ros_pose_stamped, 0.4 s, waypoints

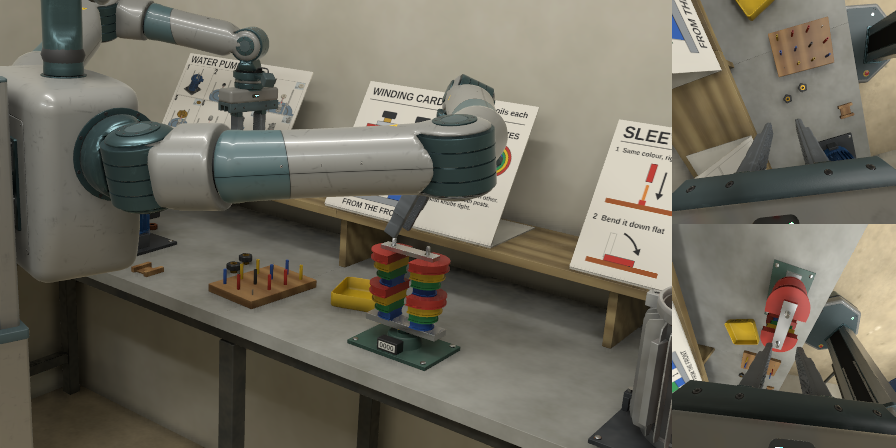R 569 -224 232, -16 39 -91, -92 -39 -1, 43. L 588 318 228, 0 0 -100, -100 -8 0, 43. Base. Camera -483 -1404 707, 58 76 -29, 80 -60 5
right_pose: {position: {x: 0.5691, y: -0.2236, z: 0.2315}, orientation: {x: -0.813, y: 0.541, z: 0.178, w: 0.122}}
right_gripper: {position: 0.0430}
left_pose: {position: {x: 0.5883, y: 0.3178, z: 0.2278}, orientation: {x: 0.736, y: -0.677, z: 0.000, w: 0.001}}
left_gripper: {position: 0.0425}
base: {forward: 0.0000, left: 0.0000, turn_left: 0.000}

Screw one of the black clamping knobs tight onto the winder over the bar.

right_pose: {position: {x: 0.4909, y: -0.1417, z: 0.2547}, orientation: {x: -0.960, y: 0.251, z: 0.120, w: 0.032}}
left_pose: {position: {x: 0.5799, y: 0.3036, z: 0.1339}, orientation: {x: 0.736, y: -0.677, z: 0.001, w: 0.001}}
base: {forward: 0.0000, left: 0.0001, turn_left: 0.000}
